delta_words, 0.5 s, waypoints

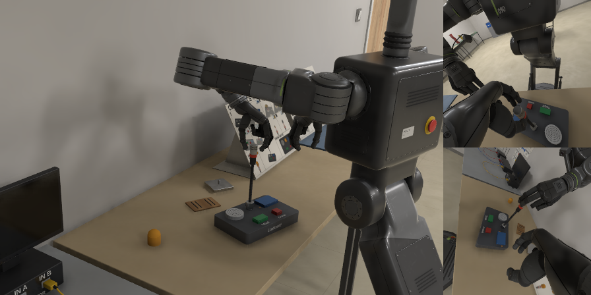R 298 577 1580, 0 100 0, -96 0 -29, 40, tips 15 19 124, 24 74 125, 6 74 126, -10 40 66, -21 39 59. L 123 547 1472, -2 97 -25, -100 0 8, 34, tips 15 -22 124, 24 -71 125, 6 -71 125, -10 -41 65, -21 -39 59. Base. Camera 799, 2 35 94, 100 -5 0

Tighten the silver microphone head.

R away 1 tipaway 0 open 1t500499500i500500500m500500500r500500499l501500499 L left 1 down 1 near 1 tipnear 10 ccw 55 tipright 4 open 1t500500500i500501500m500500500r500501501l500500500 B500500500
